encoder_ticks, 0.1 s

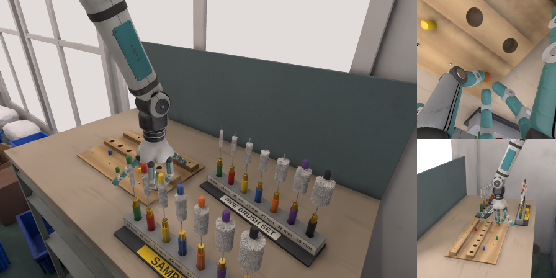R joints -15 49 109 2 25 105, 519 126 42, -4 1 -100, -5 -100 0, 20, tips 0 -18 147, 113 -36 129, 11 14 147, -11 15 147, -111 -36 131. Torso joints 841. Base. Camera 288 -454 517, 52 71 -47, 81 -58 2
1881,2601,3283,2075,2332,3247,20,0,-18,147,113,-36,129,11,14,147,-11,15,147,-111,-36,131,841,0,0,2048

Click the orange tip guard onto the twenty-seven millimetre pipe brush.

1881,2623,3274,2077,2319,3246,10,0,-12,147,113,-36,129,7,10,147,-9,11,147,-113,-37,130,841,0,0,2048
